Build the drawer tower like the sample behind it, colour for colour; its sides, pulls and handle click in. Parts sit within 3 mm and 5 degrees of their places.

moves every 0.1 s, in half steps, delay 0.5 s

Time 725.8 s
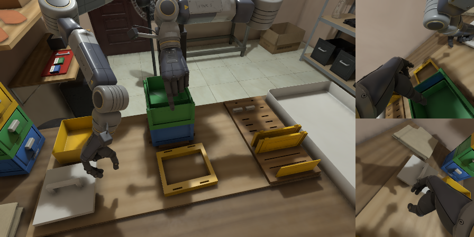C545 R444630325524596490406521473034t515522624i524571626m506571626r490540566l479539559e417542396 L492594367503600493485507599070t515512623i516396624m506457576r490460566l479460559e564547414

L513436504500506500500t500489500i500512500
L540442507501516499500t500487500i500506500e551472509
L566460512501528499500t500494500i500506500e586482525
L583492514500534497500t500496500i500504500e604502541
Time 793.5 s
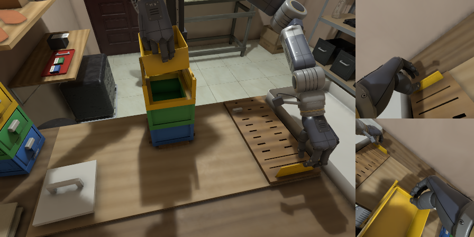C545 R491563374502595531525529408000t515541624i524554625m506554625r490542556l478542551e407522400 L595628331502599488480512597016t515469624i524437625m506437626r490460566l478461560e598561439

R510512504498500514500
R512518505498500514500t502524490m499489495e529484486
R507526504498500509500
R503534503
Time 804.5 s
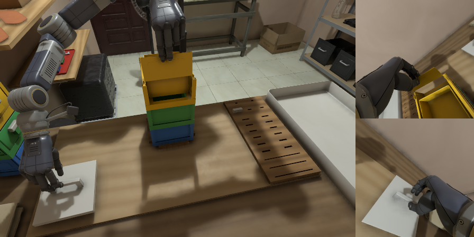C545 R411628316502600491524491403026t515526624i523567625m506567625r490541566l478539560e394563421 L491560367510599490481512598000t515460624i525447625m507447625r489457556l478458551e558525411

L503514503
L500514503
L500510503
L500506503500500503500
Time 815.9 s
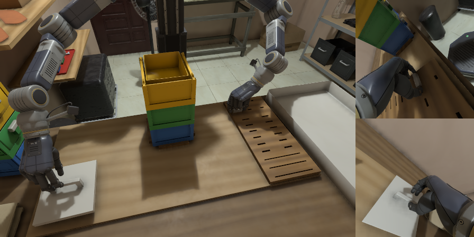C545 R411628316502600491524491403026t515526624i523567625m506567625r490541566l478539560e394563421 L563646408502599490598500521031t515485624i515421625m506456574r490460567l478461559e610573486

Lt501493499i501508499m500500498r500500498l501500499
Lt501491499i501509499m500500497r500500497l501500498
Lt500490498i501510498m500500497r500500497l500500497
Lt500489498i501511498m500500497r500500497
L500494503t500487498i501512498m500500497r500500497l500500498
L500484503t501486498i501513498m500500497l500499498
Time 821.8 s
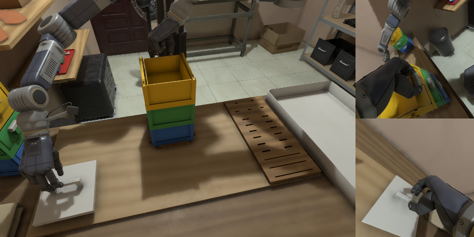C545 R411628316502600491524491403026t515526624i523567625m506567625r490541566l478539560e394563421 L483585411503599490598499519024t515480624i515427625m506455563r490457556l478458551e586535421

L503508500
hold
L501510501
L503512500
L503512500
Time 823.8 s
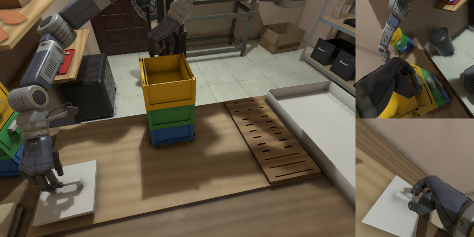C545 R411628316502600491524491403026t515526624i523567625m506567625r490541566l478539560e393563421 L483584410503599490598499519024t515480624i515427625m506455563r490457556l478458551e586535421

hold
R503504503 L503502503t500489498i501511498
R506512503500498497500 L503506503t501500500i500501500
R506522503 Lt500502500i500499500
R503526503500500500500 Lt500502500i500497500
R503524503 L502490504t500503500i500496500
R500518503 L502478507t500506500i500493500m500501503r500501502l500501501e499484499
L500458508t500505500i500495500m500501506r500500504l501503503e504472498
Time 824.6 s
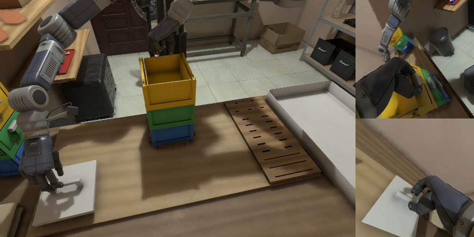C545 R411629316502600491524491403026t515526624i523567625m506567625r490541566l478539560e394563421 L483584411503599490598499519024t515480624i515427625m506455563r490457556l478458551e586535421

L506444511500498500500t500503500m500500506r500501504l500501504e503470500
Re501500496 L522440520501490501500m500500506l500501503e517468511
L542448531501480501500m500500505r500503504l500501505e533468523
R503496503 L558474537501472501500r500502504e548480534
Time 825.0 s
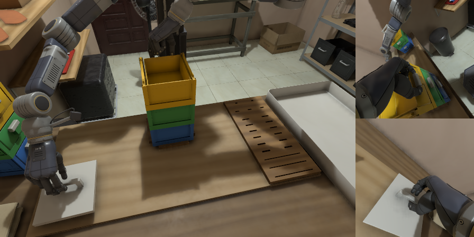C545 R411634316503600492524491403026t515526624i523567625m506567625r490541566l478539560e396566420 L484584411503599490598499519029t515483624i515424625m506455563r490457556l478458551e586535421

L568500541504468501500m500500502r500501504l501500504e558492543
L574514538506466503500l501500502e560500553
L575516531504466501500m500500501r500500502e563504558
L576518521504466501500e563512567
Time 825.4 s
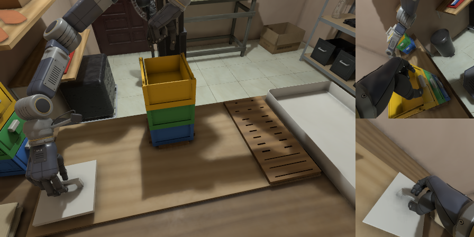C545 R411636316503600492524491403026t515526624i523567625m506567625r490541566l478539560e397567420 L485574413503599490598500522035t515488624i515419625m506456570r490458560l478460554e588529422

L576518513503464503500e561512575
L577518503503464503500
L576516494504466501500
L577516484504466501500
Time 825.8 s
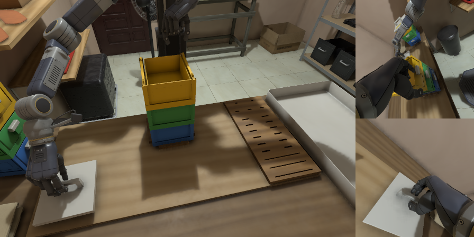C545 R411635316503600491524491403026t515526624i523567625m506567625r490541566l478539560e397567420 L499572421503600493590500544035t515488624i515419625m506456574r490460565l479461559e600526431

L577520476503466503500
L575532472503466503500
L570548472501470501500e516532572
L545560481500480500500e507534545
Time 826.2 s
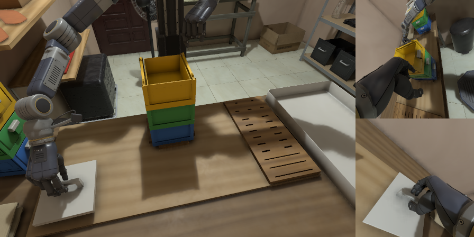C545 R411635316503600491524491403026t515526624i523567625m506567625r490541566l478539560e397567420 L515576423502600496575501566035t515488624i515419625m506456574r490460566l479461560e613529448

L521564492500490500500e500540524
L506550500e498534511
L500530503e497520503
L500514503e499508499
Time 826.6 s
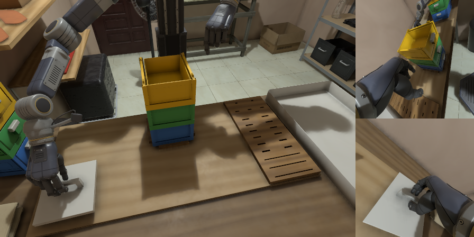C545 R411635316503600491524491403026t515526624i523567625m506567625r490541566l478539560e397567420 L532581419500600500556500583035t515488624i515419625m506456574r490460566l479461560e621535467

hold
hold
hold
Rt500505500i500496500m500495500
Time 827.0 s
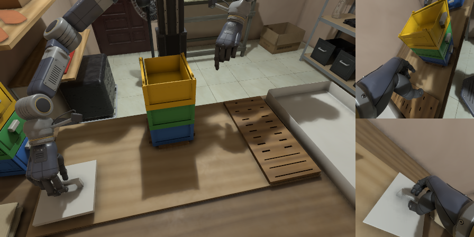C545 R411635316503600491524491403026t515526624i523567625m506567625r490541566l478539560e397567420 L538594416500600500547500588035t515488624i515419625m506456574r490460566l479461560e621543475

hold
Rt500505500m500495500
Rt500504500i500496500m500495500
Rt500504500i500496500m500495500
Rt500504500i500496500m500495500
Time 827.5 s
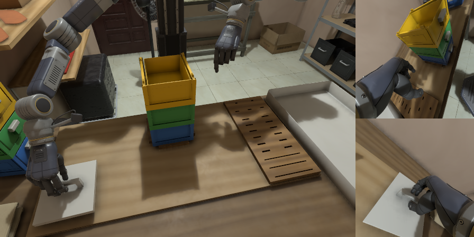C545 R411635316503600491524491403026t515526624i523567625m506567625r490541566l478539560e397567420 L538595416500600500547500588035t515488624i515419625m506456574r490460566l479461560e621544475

Rt500499500i500496500m501500500
Ri500496500
Rt501506498i500499499m500496498r500500499l500500499
Rt502517495i499496498m499492497r500500497l501501498
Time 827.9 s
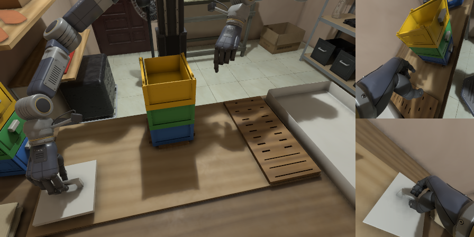C545 R411635316503600491524491403014t515532624i523562625m506560625r490541566l478539560e397567420 L538595416500600500547500588035t515488624i515419625m506456574r490460566l479461560e621544475

Rt502524491i499492496m499489495l501500497
Rt502524492i498490497m499489495r500500497l501501497
R501492501t502522492m499488495r500500497
R500480503r500500497l501500498
R500458503i499489496r500500497l500500498
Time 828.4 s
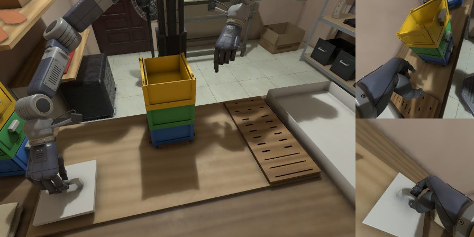C545 R411635316503600491524491403012t515532625i524558625m507559625r490541566l478539560e397567420 L538595416500600500547500588035t515488624i515419625m506456574r490460566l479461560e621544475

R500432503m500488494r500500497l500500498
R500408503e472456501
R500394503i498490496r500501497l500501498e470446500
R501388501e474444498
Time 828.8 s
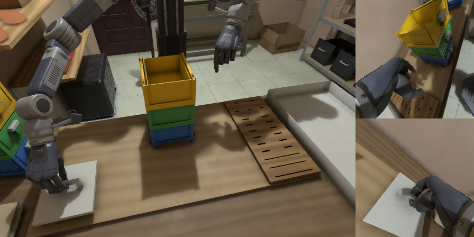C545 R411635316503600492524491403009t515535624i523559625m506558625r490541562l479540556e397567420 L538595416500600500547500588035t515488624i515419625m506456574r490460566l479461560e621544475

R501386501e480446495
R506384505r499501499l500501498e482446499
R510388512e483444501
R524396525e482448508
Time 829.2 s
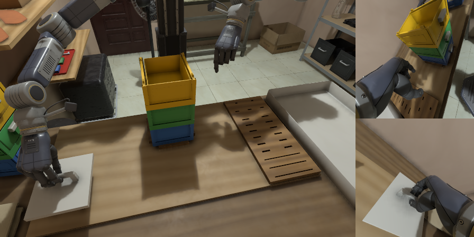C545 R411622316503600491524491403008t515535624i524559625m506558626r491541559l479540554e392561421 L538595416500600500547500588035t515488624i515419625m506456574r490460566l479461560e621544475

R543406539r500501499e482452511
R559424554503502500500e482456516
R570442565e485462516
R578454569503502500500e488470516
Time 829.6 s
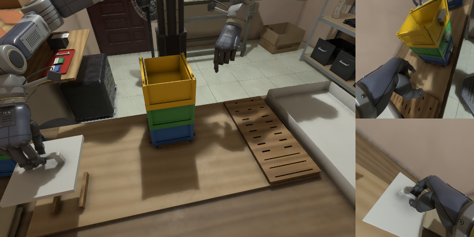C545 R412598316502600491524491403008t515535624i524559625m507558626r490542557l479541552e386549422 L538595416500600500547500588035t515488624i515419625m506456574r490460566l479461560e621544475

R579460571e492472512
R579460571503500500500e496466504
R578462572504500501500e501466496
R579462573e505466491
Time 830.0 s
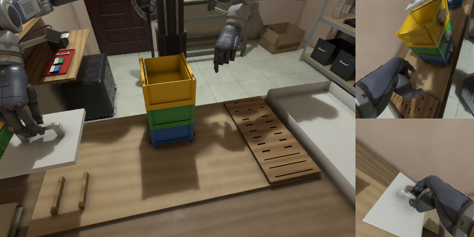C545 R420578324502600492524492403008t515535624i524558625m507558626r490543556l478542551e382538425 L538595416500600500547500588035t515488624i515419625m506456574r490460566l479461560e621544475

R581460572503502500500e512460484
R579460571e516460480
R579460571504502498500e522458474
R579460573e528474464
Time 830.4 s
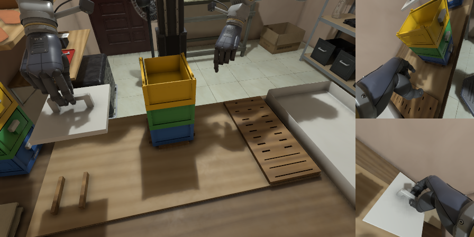C545 R437569339502600493523493403008t515535624i524559625m507558626r490543556l478542551e380531428 L538595416500600500547500588035t515488624i515419625m506456574r490460566l479461560e621543475

R579460573503500500500e538490450
R578460572503500500500e549504439
R579462571503502500500e562504430
R579474571503502500500e571502429
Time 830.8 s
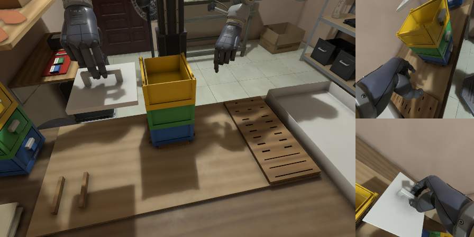C545 R453561354501600495521495402008t515535624i524558625m507558626r490543556l478542551e381523426 L538595416500600500547500588035t515488624i515419625m506456574r490460566l479461560e621544475

R578494572504500501500e577488438
R563522558e559478459
R537550537e530488482
R513554518501502499500e510506493
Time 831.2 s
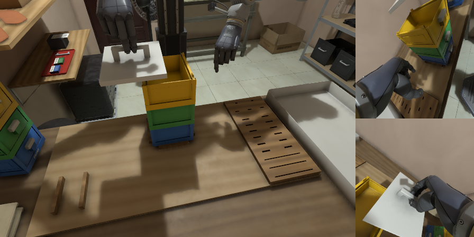C545 R470553370501600497521497402008t515535624i524558625m507558626r490543556l478542551e389519416 L538595416500600500547500588035t515488624i515419625m506456574r490460566l479461560e621544475

R502540507
R499524501
R499516501
R500508503t501521492
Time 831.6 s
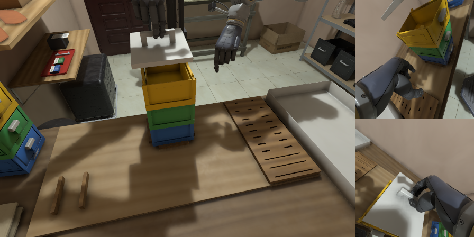C545 R485551383501600499520498402008t515535624i524559625m507558626r490543556l478542551e404517404 L538595416500600500547500588035t515488624i515419625m506456574r490460566l479461560e621544475

hold
hold
hold
hold
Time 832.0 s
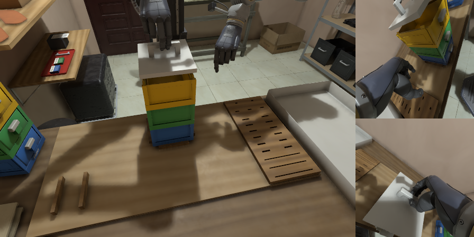C545 R488561386501600499519499402008t515535624i524559625m507558626r490543556l478542551e405519402 L538595416500600500547500588035t515488624i515419625m506456574r490460566l479461560e621544475

hold
hold
R497500503
hold
hold
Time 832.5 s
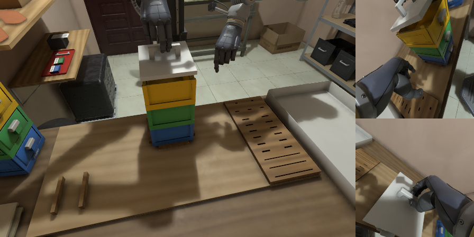C545 R489563386501600499519499402008t515535624i524558625m507558626r490543556l478542551e405520402 L538595416500600500547500588035t515488624i515419625m506456574r490460566l479461560e621544475

hold
R497498500500496503500
R497498500502494504500
R499500501
R499502501
R497506503
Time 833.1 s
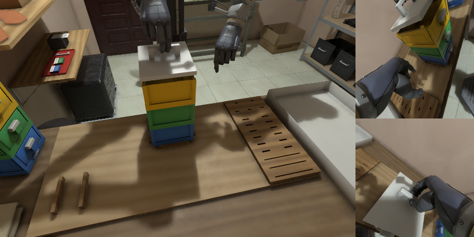C545 R488563386501600499519499402008t515535624i524558625m507558626r490543556l478542551e405520402 L538595416500600500547500588035t515488624i515419625m506456574r490460566l479461560e621544475

R497508503
R500508503
R500510503
R500510503
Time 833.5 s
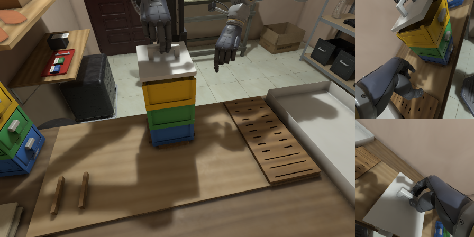C545 R488563386499600500522500402008t515535624i524558625m507558626r490543556l478542551e405520403 L538595416500600500547500588035t515488624i515419625m506456574r490460566l479461560e621544475

R497510503
R496508504496500499500
R496508504491500498500
R497506506491500498500
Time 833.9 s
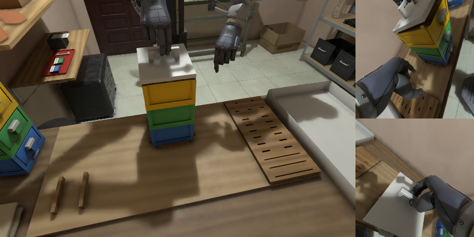C545 R488565386499600500522500402008t515535624i524558625m507558626r490543556l478542551e404521402 L538595416500600500547500588035t515488624i515419625m506456574r490460566l479461560e621544475

R497506506491500498500
R496506504493500499500
R497502506494500500500t500522491e500492500
R497500506497500500500
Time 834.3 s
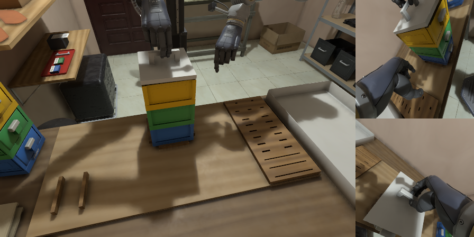C545 R488567386500600498522498402008t515534624i524558625m507557625r490543556l478542551e404522402 L538595416500600500547500588035t515488624i515419625m506456574r490460566l479461560e621544475

hold
hold
hold
Rt500511496i499495498m499494497
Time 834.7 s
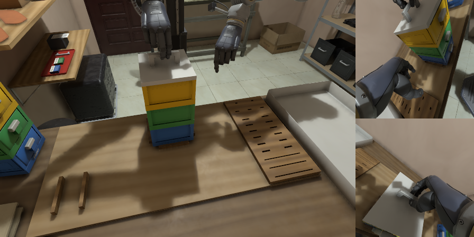C545 R488569387501600492522492403008t515534624i524558625m507558625r490543556l478542551e404523403 L538595416500600500547500588035t515488624i515419625m506456574r490460566l479461560e621544475

Rt500500501i500499500m500499500
Rt500499500i500501500m500501500
Rt500498500i500503500m500503500
R499502501t500497499i500504499m500504499
Rt500492500i500508500m500509500r500499502l500499501
Rt500493500r500497503l500498505
Rm500505500r500498506l500499504
Rt500499500r500499504l500499503
